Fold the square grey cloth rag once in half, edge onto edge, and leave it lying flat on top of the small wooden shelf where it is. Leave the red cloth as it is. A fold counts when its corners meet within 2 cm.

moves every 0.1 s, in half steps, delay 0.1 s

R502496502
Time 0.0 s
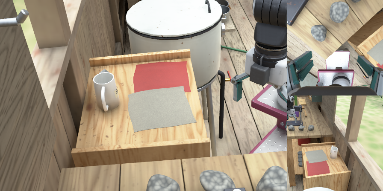C537 R550634404500600500429500570120e600546473

R492498517500504500500
R477500538500508500500
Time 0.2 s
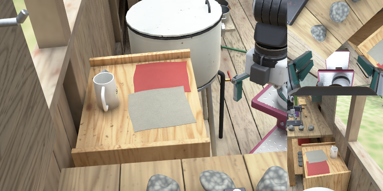C537 R550634404500600500429500570120e600546473

R461502563500512500500
R449506580500516500500
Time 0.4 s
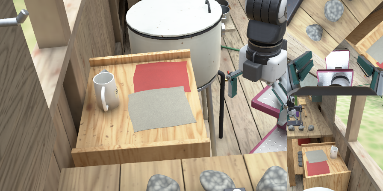C537 R546634410500600500431500573120e600546474

R444508590500518500500
R442510593500520500500
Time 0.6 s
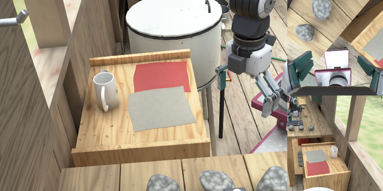C537 R541635419500600500436500577120e601546476

R442512591500520502500
R442516591500518502500
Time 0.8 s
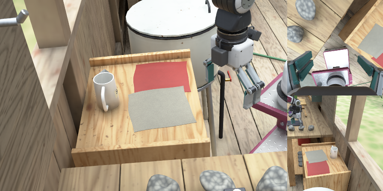C537 R534637429501600500442500582120e601545478

R442518591500518500500
R444520590502520500500
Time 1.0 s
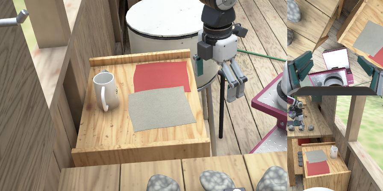C537 R528639439500600499448501585120e601545479

R444524590502520502500
R444528588500518502500
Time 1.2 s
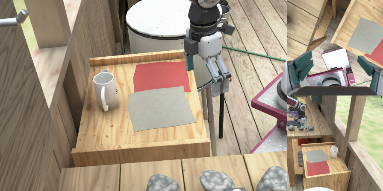C537 R522642449501600500455500589120e598546479

R445534586500518500500
R445538586502520500500
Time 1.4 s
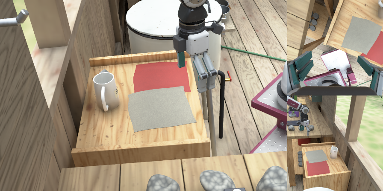C537 R516645458500600499461501592120e595546478

R447544584502520502500
R449550580500520502500
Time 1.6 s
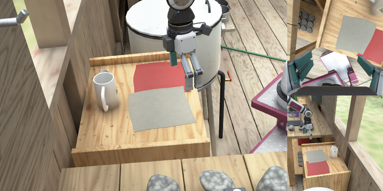C537 R510650468501600500468500595120e589547476

R452558574500518502500
R456564569500518502500
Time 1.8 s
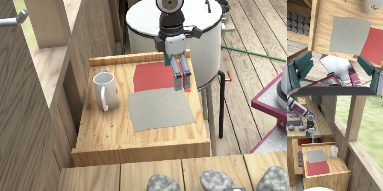C537 R504656476501600499475501597120e582549475

R463562559502518500500
R472556546502514500500
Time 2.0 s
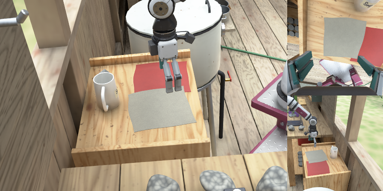C537 R499664484501600499482501598120e574551474

R484536525500508502500
R495514510
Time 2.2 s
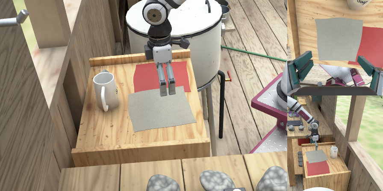C537 R497670488501600500486500599120e566554473

hold
hold
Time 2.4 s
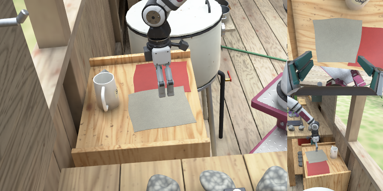C537 R496671489500600500487500599120e565555473

hold
hold
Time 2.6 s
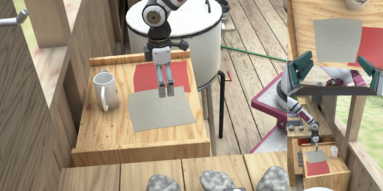C537 R496671488500600500487500599120e565555473

hold
R504494500
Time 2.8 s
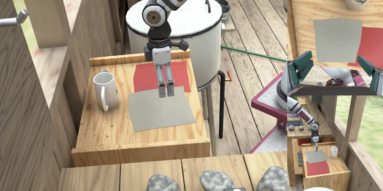C537 R496671488500600500487500599120e565555473

R504492500
R502494500
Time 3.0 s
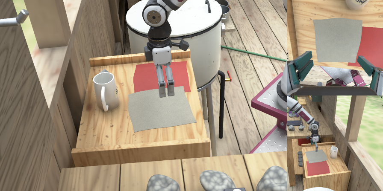C537 R497671488500600500487500599120e565555473

hold
hold
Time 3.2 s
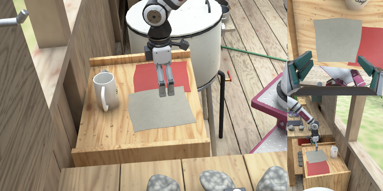C537 R496670488500600500487500599120e565555473

R499530506508500501460
R497566512514502501460
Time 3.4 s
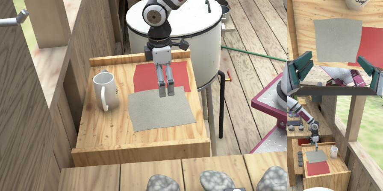C537 R496671488500600500487500599120e565555473

R495582510516500503460
R497574506514500503460
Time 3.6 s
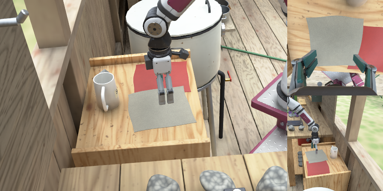C537 R496680490500600506487494599090e561558471

R502550502510500503479
R502528502
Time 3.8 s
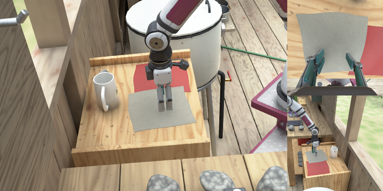C537 R496688490499599511487489599057e555561468

R502516502
R502514500
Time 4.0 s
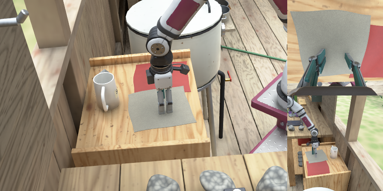C537 R495690490498599512487488598058e553563466

R502512500
hold
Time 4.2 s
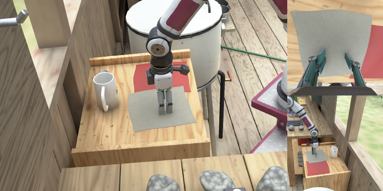C537 R495691490498599511487489598058e553563467

hold
hold
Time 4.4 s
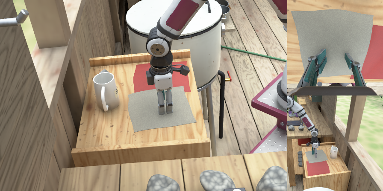C537 R496691490499599511487489599057e552563467

R502506496
R503504488
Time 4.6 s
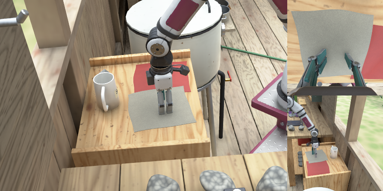C537 R496691489499599511487489599057e552563467

R506502482
R506500480502500500500
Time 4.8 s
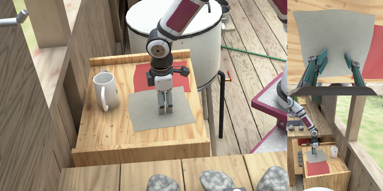C537 R496691488498599511487489599056e553563466

R506500478
R506500480498500500500
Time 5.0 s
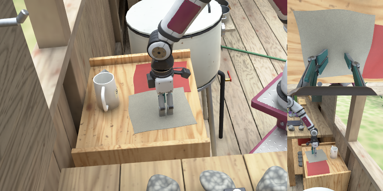C537 R496691486498599512487488598055e553563465

R503504488488500497500
R502506496478500496500
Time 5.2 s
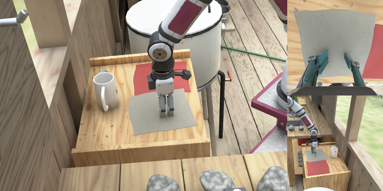C537 R496692484498599511487489599055e553563464

R502504500482500498500
R502504498492500499496
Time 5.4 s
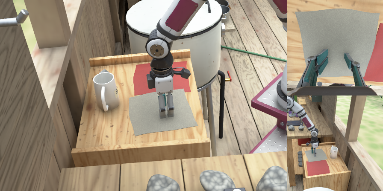C537 R496692484500600502487498599056e552563469

R503504494
R503504494496500500492
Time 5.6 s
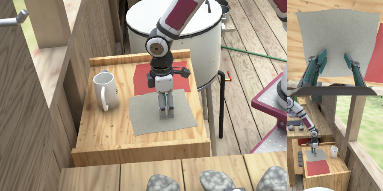C537 R496692484500600501487499599056e552563470

R503504494
R504506494498500500497
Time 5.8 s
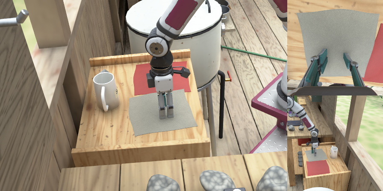C537 R496692484500600501487499599050e552563470

R504506494
R504506494498500500494
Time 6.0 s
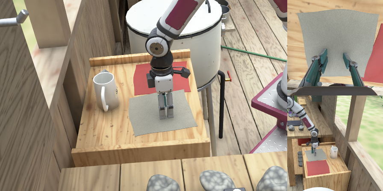C537 R496692483500600501487499599047e552562470

hold
R504506496498500498493
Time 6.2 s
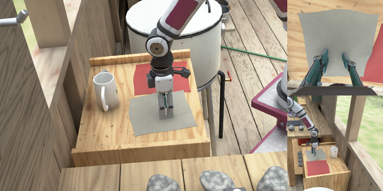C537 R496692483499600501487499599041e553562470

R504506494
R504506494498500500492
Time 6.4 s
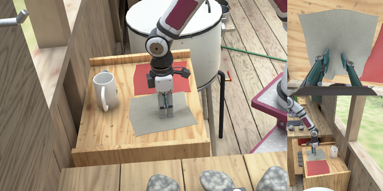C537 R496692483500600500487500599035e553562470

hold
R504506496500500500490
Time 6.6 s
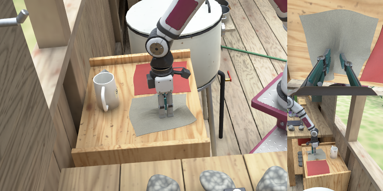C537 R496692482500600500487500599027e553562470

hold
R502506496498500500491
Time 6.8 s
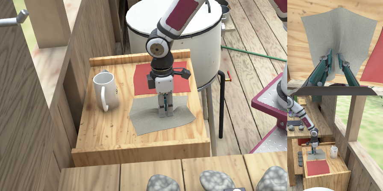C537 R496692482500600501487499599017e553562470

hold
R504506498500500500495
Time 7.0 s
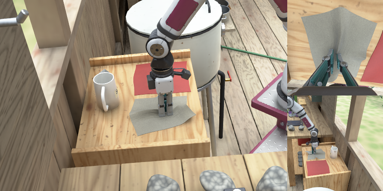C537 R496692481500600500487500599007e553562470

R504508496
hold
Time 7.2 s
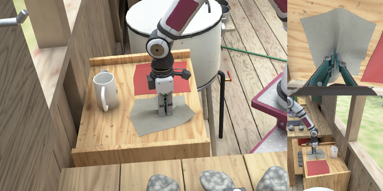C537 R496692481500600500487500599004e553562470

R504508496
R504506494
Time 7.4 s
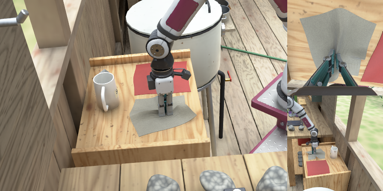C537 R496692481500600501487499599003e553563470

R504496494
R504484494
